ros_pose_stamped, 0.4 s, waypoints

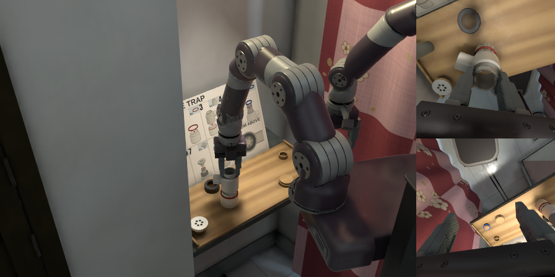R 284 49 332, 0 0 -100, 0 100 0, 94. L 450 299 150, 0 0 -100, -12 -99 0, 40. Base. Camera -700 585 1182, 78 -15 -61, -21 -98 -2
right_pose: {position: {x: 0.2838, y: 0.0488, z: 0.3321}, orientation: {x: 0.000, y: -1.000, z: 0.001, w: 0.001}}
right_gripper: {position: 0.0940}
left_pose: {position: {x: 0.4504, y: 0.2988, z: 0.1501}, orientation: {x: -0.998, y: 0.062, z: -0.002, w: 0.001}}
left_gripper: {position: 0.0396}
base: {forward: 0.0000, left: 0.0000, turn_left: 0.000}

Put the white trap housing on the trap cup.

right_pose: {position: {x: 0.2831, y: 0.0482, z: 0.3320}, orientation: {x: 0.000, y: -1.000, z: 0.001, w: 0.000}}
left_pose: {position: {x: 0.4506, y: 0.2989, z: 0.1427}, orientation: {x: -0.998, y: 0.062, z: -0.003, w: 0.001}}
left_gripper: {position: 0.0277}
base: {forward: 0.0000, left: -0.0002, turn_left: 0.000}
